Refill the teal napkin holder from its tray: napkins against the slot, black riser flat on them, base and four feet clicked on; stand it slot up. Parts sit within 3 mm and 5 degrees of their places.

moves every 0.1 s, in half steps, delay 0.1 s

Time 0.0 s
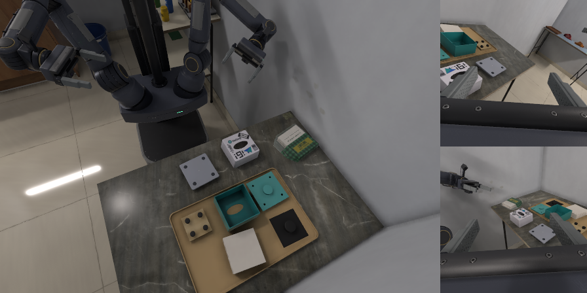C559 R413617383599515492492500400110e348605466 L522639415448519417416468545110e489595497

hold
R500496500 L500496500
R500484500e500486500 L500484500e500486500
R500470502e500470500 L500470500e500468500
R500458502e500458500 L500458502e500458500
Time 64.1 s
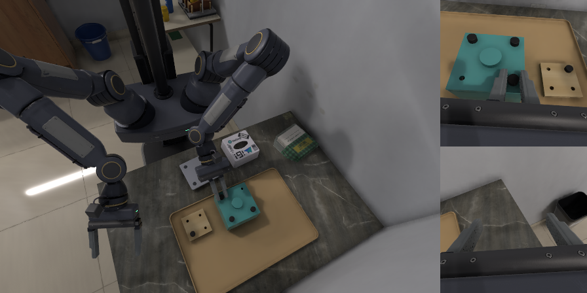C559 R441663261505557418400500494099e385581341 L512683307533557425409500460032e535588375

hold
L500498502
L500486502
L498474500
L489466492498502500500
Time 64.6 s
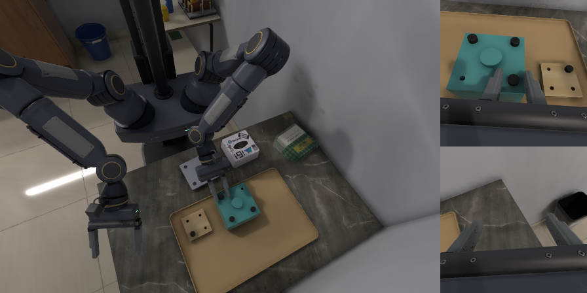C559 R441663261505557418400500494099e385581341 L512681307533558425409500460032e534586377

L476468477
L457486456500504500500
L442506440500506500503
L437524435500506500500
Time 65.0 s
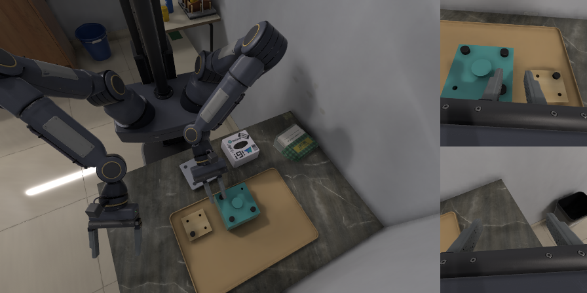C559 R441663261505557418400500494099e385581341 L505677300531557424408500462032e530587373

L437534437500506500500
L440540439
L447542444498504500500
L459536460498504500500
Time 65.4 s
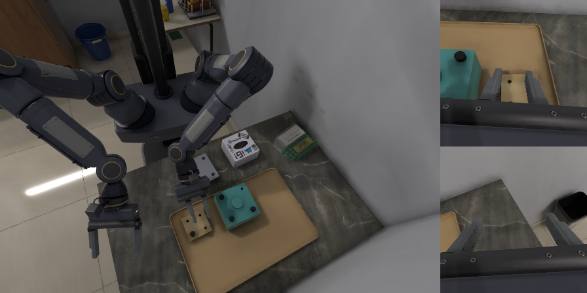C559 R441663261505557418400500494099e385581341 L492685286529558423406500465035e521598360

L472530474500504500500
L486514488
hold
hold
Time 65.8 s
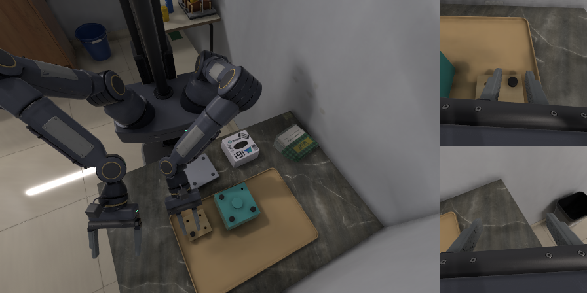C559 R441663261505557418400500494099e384581341 L487690281528557423406500467035e518602356

hold
L503514495
L505528491
L505532493
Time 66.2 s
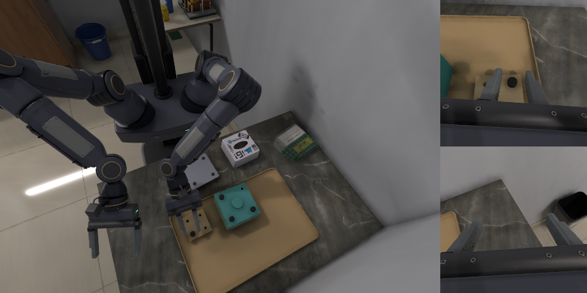C559 R441663261505557418400500494099e384581341 L487694280527558423406500467035e518605355

L504522497
L500514502498502502500
hold
L500498502500500500500
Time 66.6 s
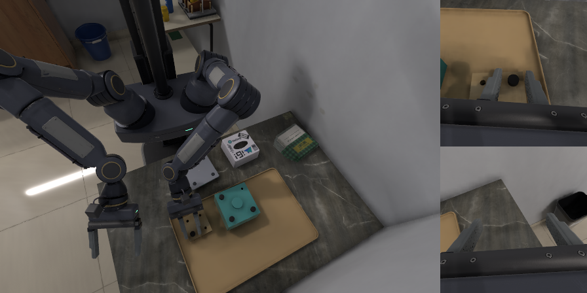C559 R441663261505557418400500494099e384581341 L488697279526557422406499467035e519607354

L500498502500500500465
L500498502
hold
hold
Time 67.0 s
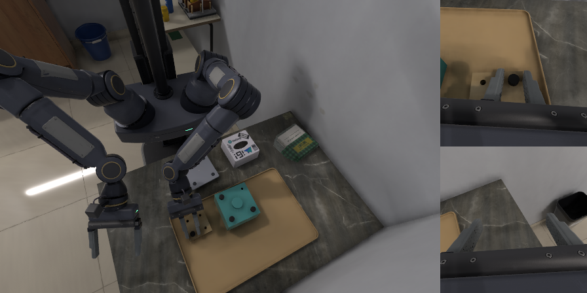C559 R441663261505557418400500494099e384581341 L488697279526557422406499467017e519607354

hold
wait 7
L500488502
L501474504
L505458507
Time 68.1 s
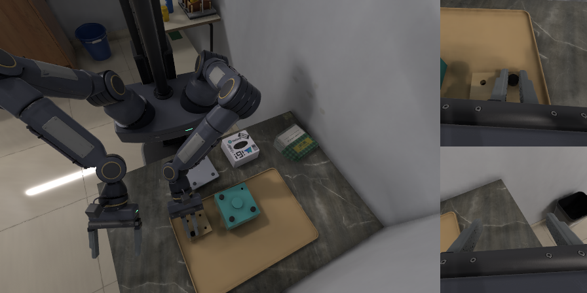C559 R441663261505557418400500494099e384581341 L488696279526557422405499467016e519606355

L516450514
L535442527
L549438543
L563444555
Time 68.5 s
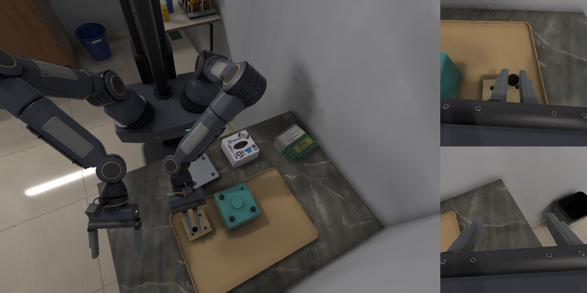C559 R441663261505557418400500494099e384581341 L493684283526557422405499467016e525595364

L568456560
L572468561
L573474563
L575482565
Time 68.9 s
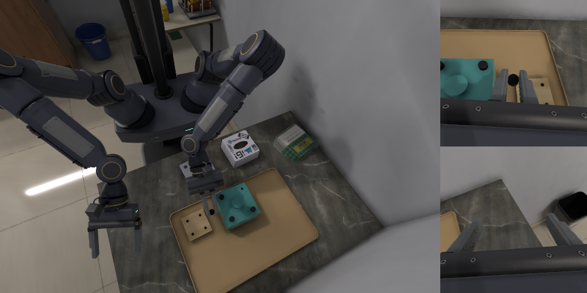C559 R441663261505557418400500494099e384581341 L507676296526557422405499468016e535585379

L577486565
L577494565
L570502562
L552512548
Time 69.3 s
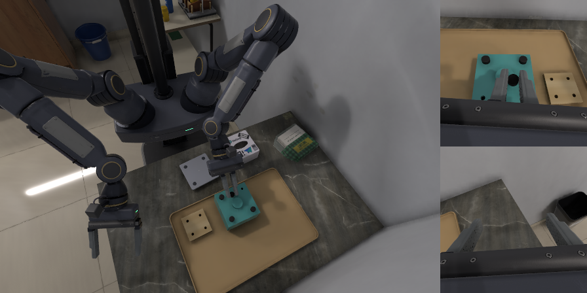C559 R441663261505557418400500494099e384581341 L523674310526557422405499467016e543580395

L536518533
L519514517
hold
hold
